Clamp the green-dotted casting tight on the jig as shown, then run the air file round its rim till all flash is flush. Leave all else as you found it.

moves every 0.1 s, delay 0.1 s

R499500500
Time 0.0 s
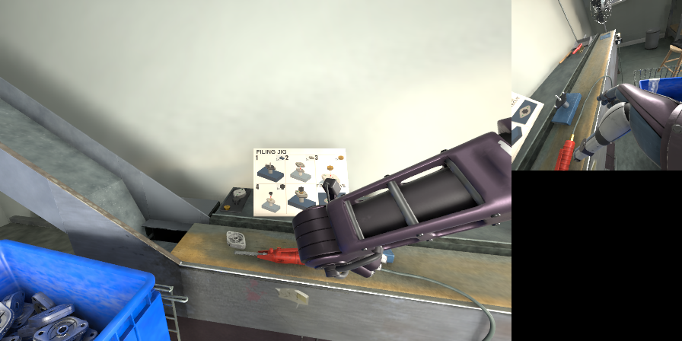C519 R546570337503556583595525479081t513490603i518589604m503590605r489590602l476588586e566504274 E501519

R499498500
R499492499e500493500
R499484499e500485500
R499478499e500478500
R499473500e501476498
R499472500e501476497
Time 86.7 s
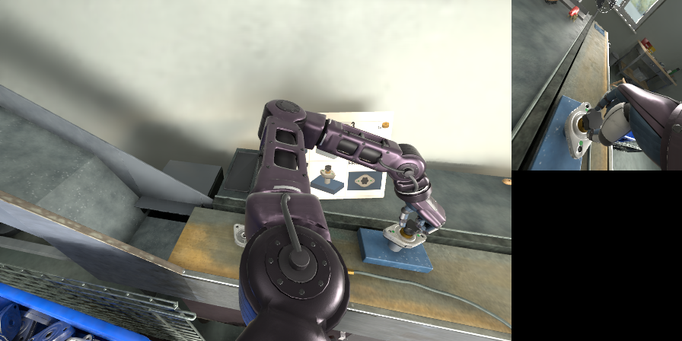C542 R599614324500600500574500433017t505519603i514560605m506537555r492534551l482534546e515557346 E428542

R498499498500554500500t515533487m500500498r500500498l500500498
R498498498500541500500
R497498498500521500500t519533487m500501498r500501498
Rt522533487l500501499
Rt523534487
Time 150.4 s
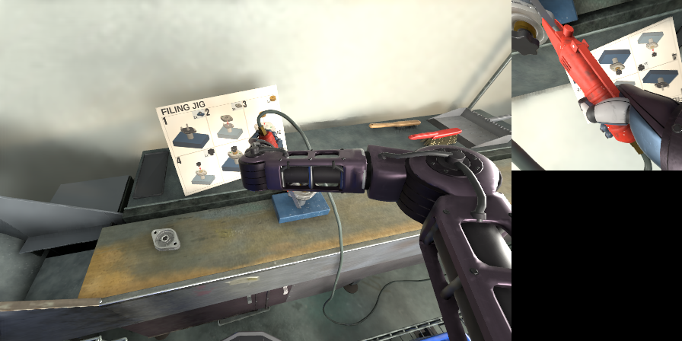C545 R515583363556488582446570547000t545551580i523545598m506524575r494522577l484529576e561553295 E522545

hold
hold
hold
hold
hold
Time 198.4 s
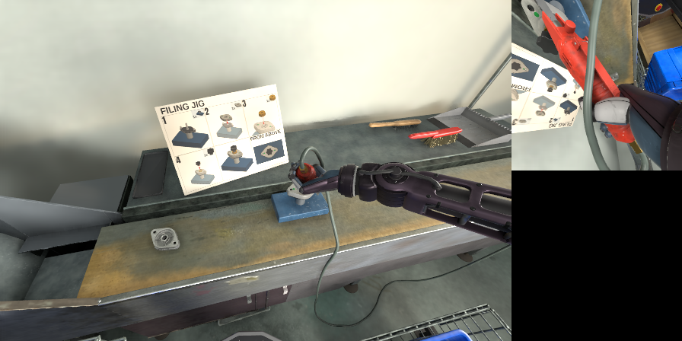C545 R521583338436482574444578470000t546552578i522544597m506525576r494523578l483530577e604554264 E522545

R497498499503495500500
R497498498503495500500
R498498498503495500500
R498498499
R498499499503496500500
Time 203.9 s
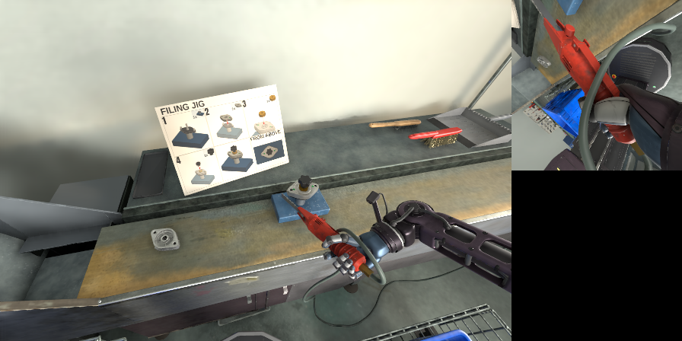C545 R538610296415473455472596496000t546551579i522543597m506523574r494522576l484528575e606573258 E522545

R491503516e491499515
R493501513e493498512
R495500508e496496507
Re499494503
hold
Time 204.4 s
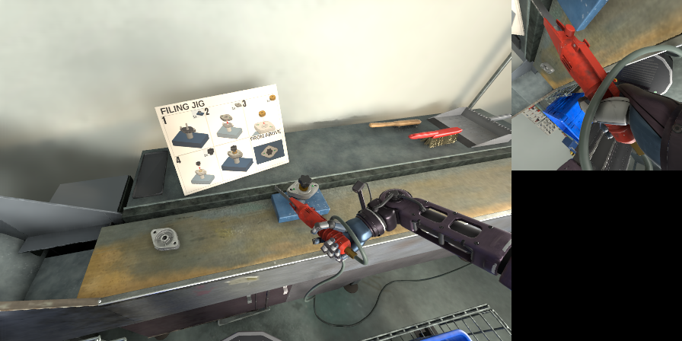C545 R535611302415474454473596496000t546551579i522543597m506523574r494522576l484528575e602572264 E522545

R499499499502500499500
R499499499503500499500
hold
hold
hold
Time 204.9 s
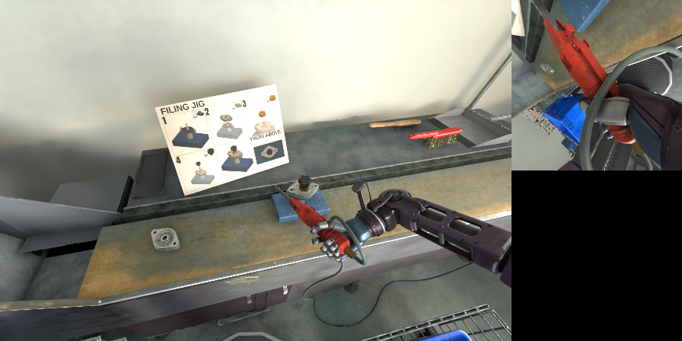C545 R535611302415475454473596497000t546551579i522543597m506523574r494522576l484528575e602572264 E522545

hold
hold
R499498500502500499500
hold
hold
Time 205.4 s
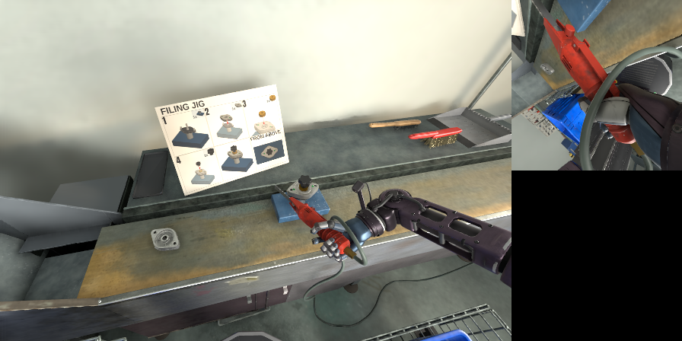C545 R535611302415475454473596498000t546551579i522543597m506523574r494522576l484528575e602572264 E522545

R498499499
hold
hold
hold
hold
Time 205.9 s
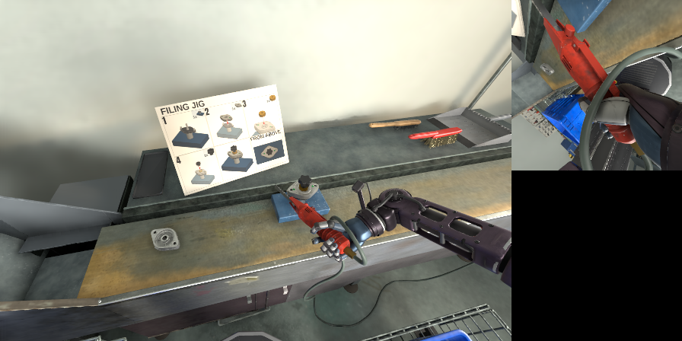C545 R535611302415475454473596498000t546551579i522543597m506523574r494522576l484528575e602572264 E522545

hold
hold
hold
hold
hold
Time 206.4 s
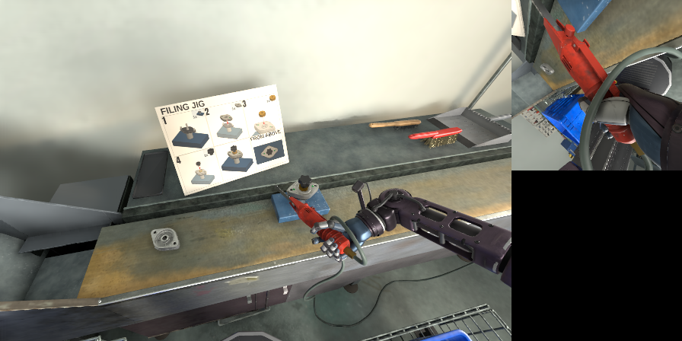C545 R535611302415475454473596498000t546551579i522543597m506523574r494522576l484528575e602572264 E522545

hold
hold
hold
hold
hold
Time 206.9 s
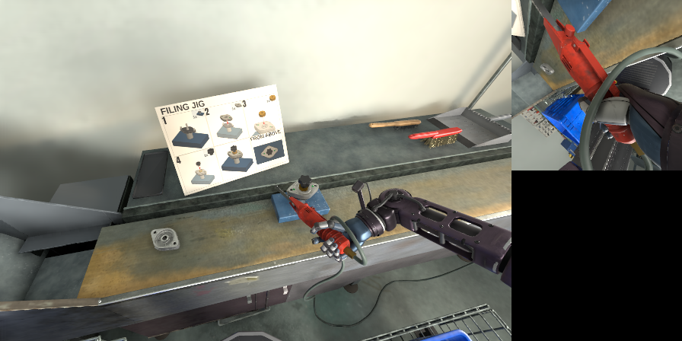C545 R535611302415475454473596498000t546551579i522543597m506523574r494522576l484528575e602572264 E522545

hold
hold
hold
hold
hold
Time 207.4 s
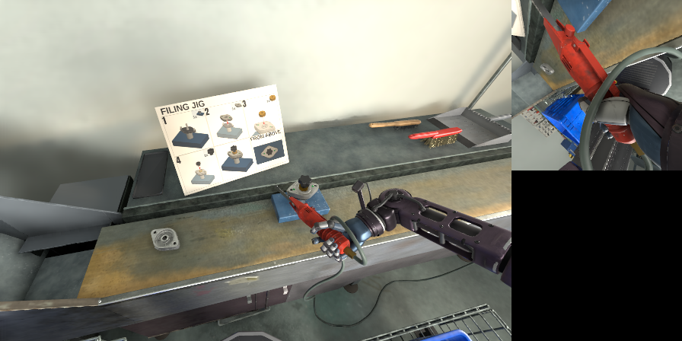C545 R535611302415475454473596498000t546551579i522543597m506523574r494522576l484528575e602572264 E522545

hold
hold
hold
hold
hold
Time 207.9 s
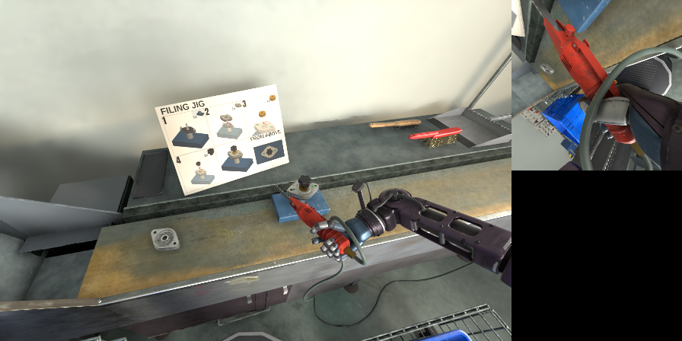C545 R535611302415475454473596498000t546551579i522543597m506523574r494522576l484528575e602572264 E522545

hold
hold
hold
hold
hold
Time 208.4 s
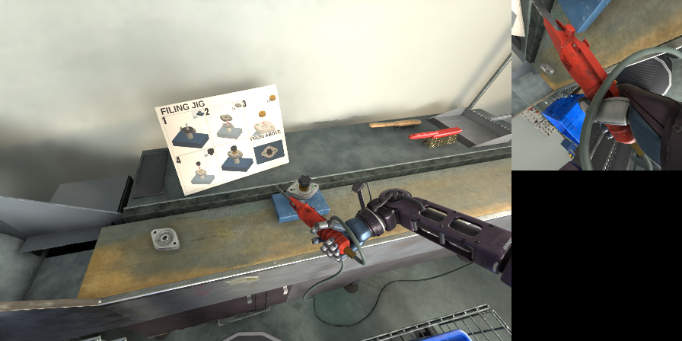C545 R535611302415475454473596498000t546551579i522543597m506523574r494522576l484528575e602572264 E522545

hold
hold
hold
hold
hold
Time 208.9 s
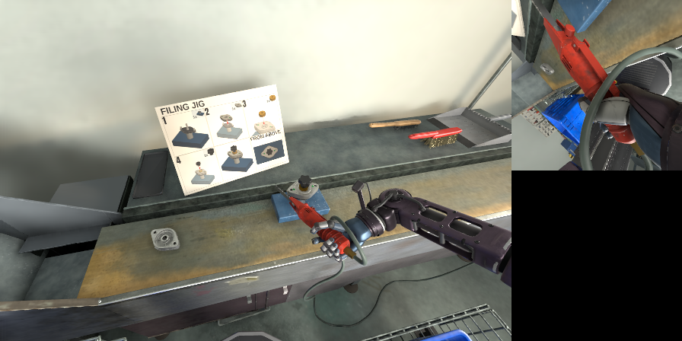C545 R535611302415475454473596498000t546551579i522543597m506523574r494522576l484528575e602572264 E522545

hold
hold
hold
hold
hold
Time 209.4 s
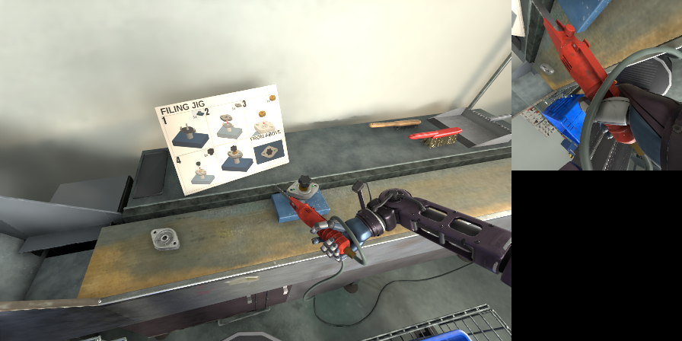C545 R535611302415475454473596498000t546551579i522543597m506523574r494522576l484528575e602572264 E522545

hold
hold
hold
hold
hold
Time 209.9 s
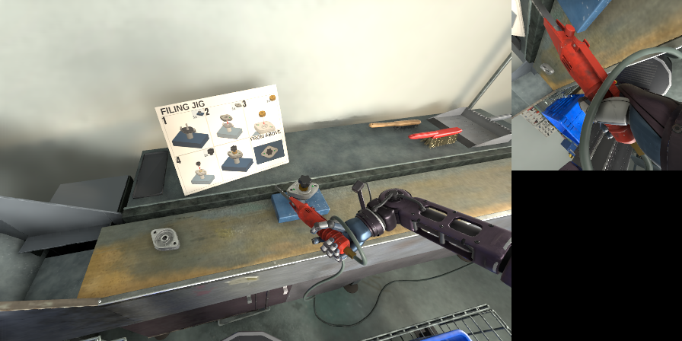C545 R535611302415475454473596498000t546551579i522543597m506523574r494522576l484528575e602572264 E522545

hold
hold
hold
hold
hold
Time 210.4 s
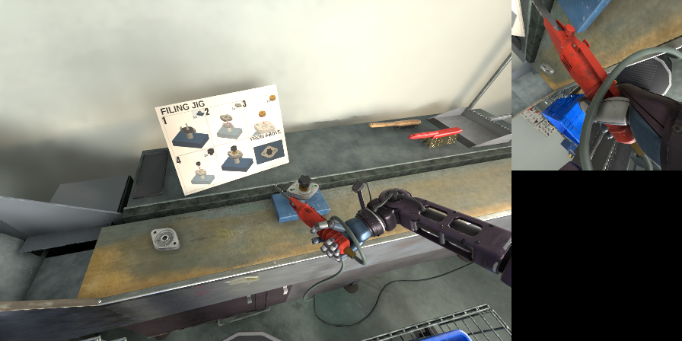C545 R535611302415475454473596498000t546551579i522543597m506523574r494522576l484528575e602572264 E522545

hold
hold
hold
hold
hold
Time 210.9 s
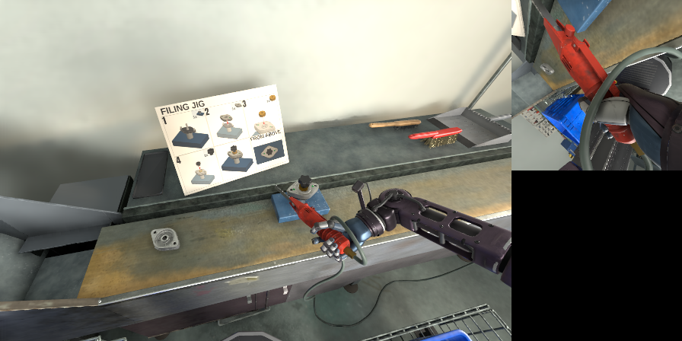C545 R535611302415475454473596498000t546551579i522543597m506523574r494522576l484528575e602572264 E522545

hold
hold
R500499500
R502499501502500499500
R502499502503500499500
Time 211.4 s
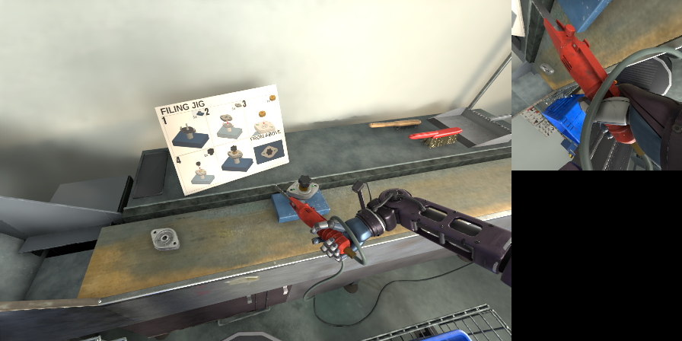C545 R536611302415475454473596498000t546551579i522543597m506523574r494522576l484528575e602572264 E522545

R502499501
R501500501503500499500
R501500501
R502501501503500500500
R504502501504500500500
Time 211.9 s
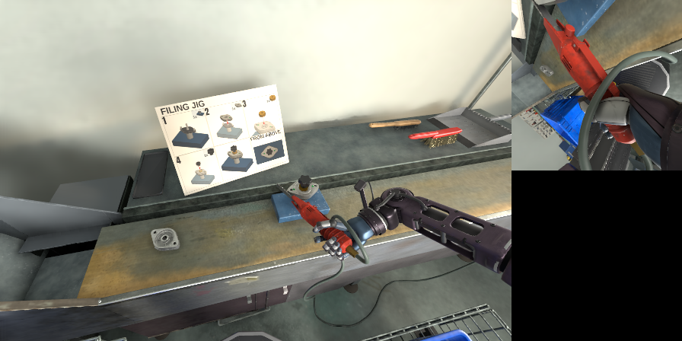C545 R537612303415477453474597500000t546551579i522543597m506523574r494522576l484528575e602572264 E522545

R506504501505499500500
R506504502505499500500e499498503
R507504503504499501500e498497504
R507504504504500501500e498498505
R507504504504501500500e500498501
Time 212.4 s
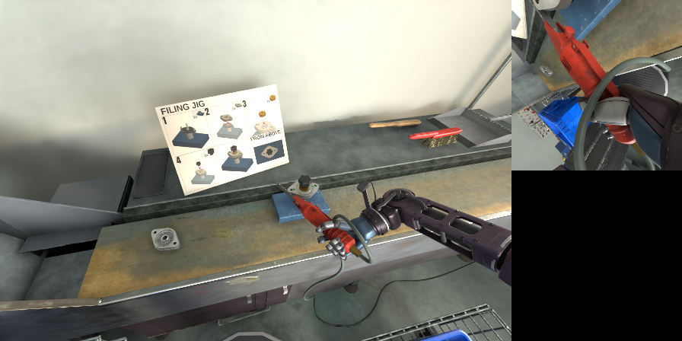C545 R540614304416477450472596504000t546551579i521543597m506523574r494522576l484527574e601572266 E522545

R507503503505502500500e501497502
R506502503504502500500e501496501
R504501503e501496501
Rm500501496l504498495e501497500
Rm500500495l504497494
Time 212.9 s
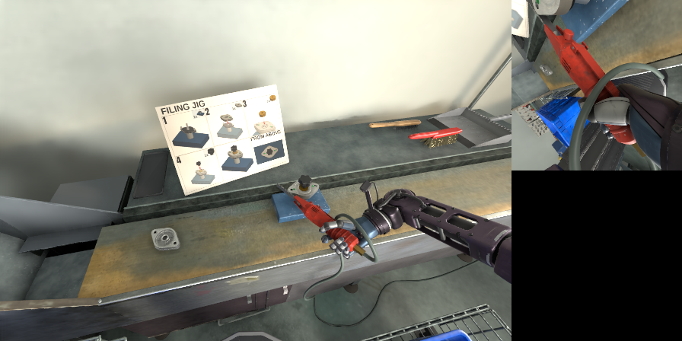C545 R543616305418478448471595506000t546551580i521543597m506523573r494522575l484526573e600571268 E522545

hold
Rl504497493
Rm500500495l504497493
hold
R501499501
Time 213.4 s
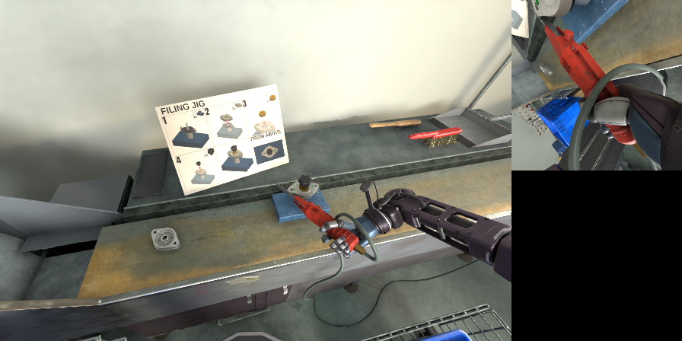C545 R543616305418478448471595506000t546551580i521542597m506522572r494522575l484525572e600571268 E522545

hold
hold
hold
hold
hold
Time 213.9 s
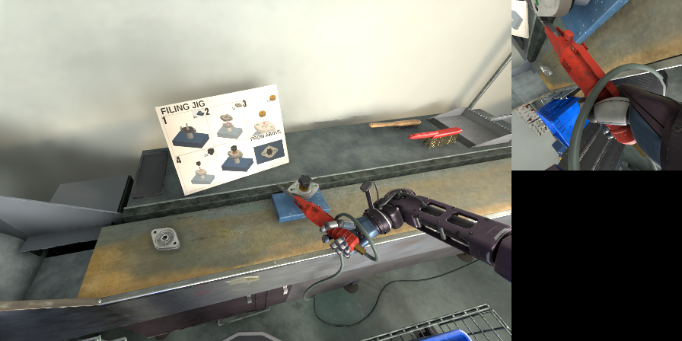C545 R543616305418478448471595506000t546551580i521542597m506522572r494522575l484525572e600571267 E522545

hold
hold
hold
hold
R501499502503503499500
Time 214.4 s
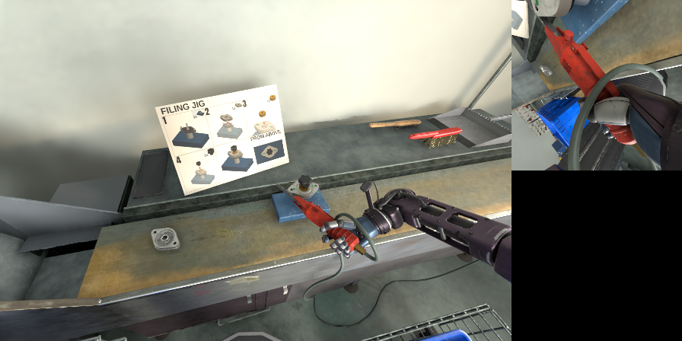C545 R543616305418478448471595506000t546551580i521542597m506522572r494522575l484525572e600571267 E522545

R501499502504504498500
hold
R502499501503504498500
R502500502503504498500
R502500502503504497500
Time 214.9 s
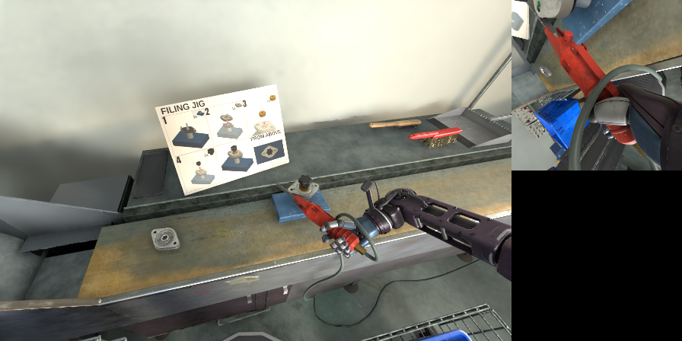C545 R543616305417481448472596509000t546550580i521542597m506522572r494522575l484525571e601570267 E522545

hold
hold
hold
hold
hold
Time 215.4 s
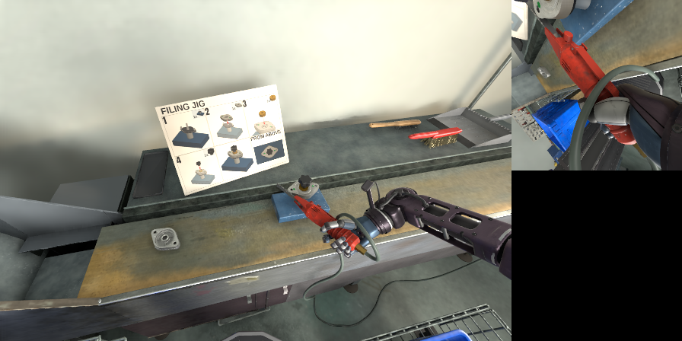C545 R543616305417482447474596510000t546550580i521542597m506522572r494522575l484525571e601570267 E522545

hold
hold
hold
hold
hold
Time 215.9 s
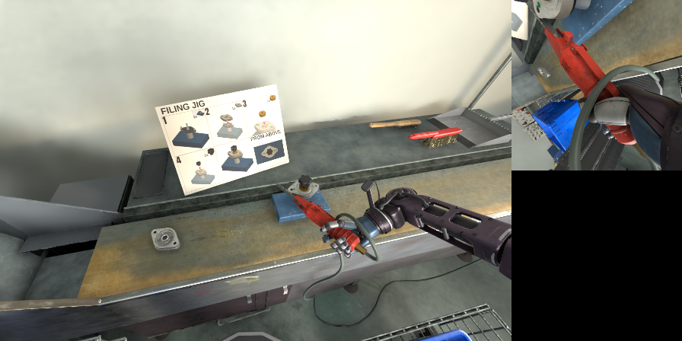C545 R543616305417482447474596510000t546550580i521542597m506522572r494522575l484525571e601570267 E522545

R501499502503505499500
hold
hold
Rr500500498
Rm500500495r501499497l504497493
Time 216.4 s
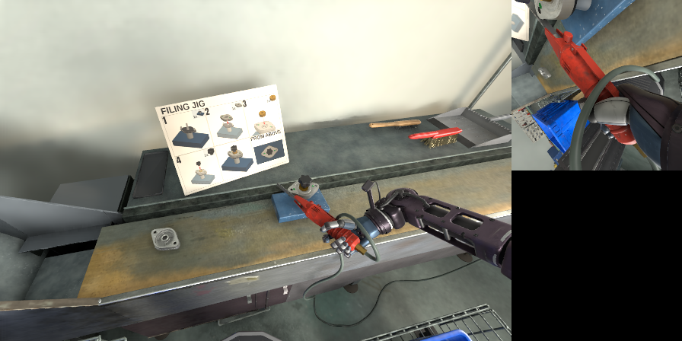C545 R543616305416483448473596511000t546550580i521542597m506522572r494522575l484525571e601570267 E522545

R500499502
Rl504497492
R500499501502505498500m500500495
R496496499500508497500l503496492
R490492498498511496500
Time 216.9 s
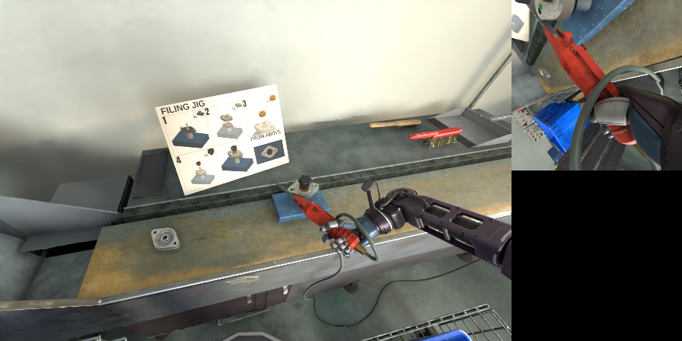C545 R543616305416484449474596511000t546550581i521542597m506521571r494522574l484524570e602569266 E522545

R486489498497513496500
R486489498497513496500e510486489
R486489498496513496500
R486489499496513496500
R485489500496514496500
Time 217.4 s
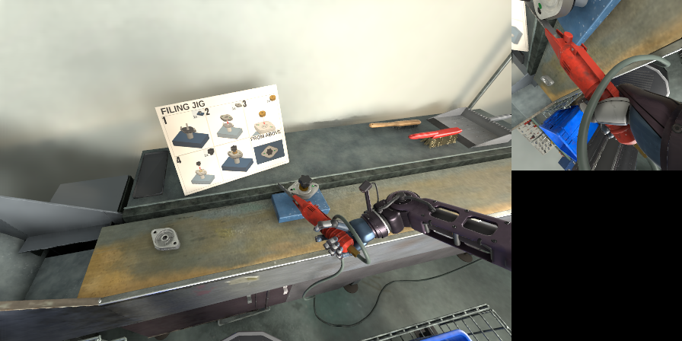C545 R535612304408484463481598506000t546550580i521542597m506521571r494522574l484524570e605564262 E522545

R486490501496513496500
R485490501496513496500
R486490502496513496500
R486489503496514497500
R486489503496513497500
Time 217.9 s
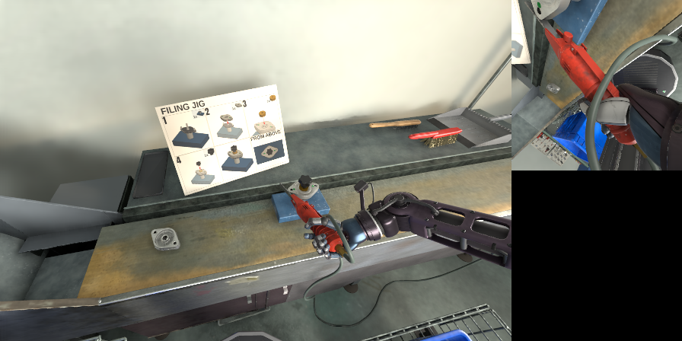C545 R527607304403486482486599499000t546550581i521542597m506521571r494522574l484524570e607560261 E522545

R486490504496513497500
R486490505496513496500
R486490505495513497500
R487490506495513497500
R487491506495513497500e497482504
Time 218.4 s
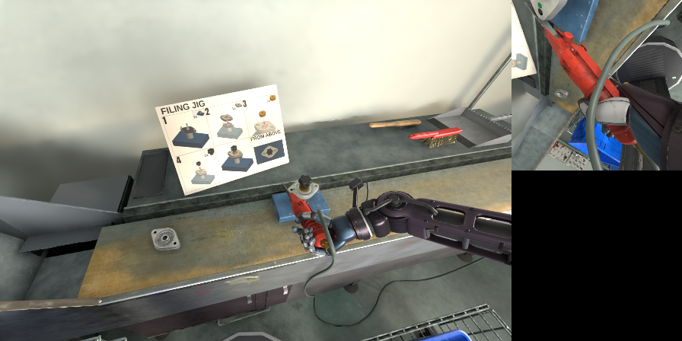C545 R520603306401487497487599492000t546550581i521542597m506521571r494522574l484524570e606555262 E522545

R487491507495513497500e495480507
R488491507495513497500
R488490508495513497500
R489492508495512497500
R489491509495512497500
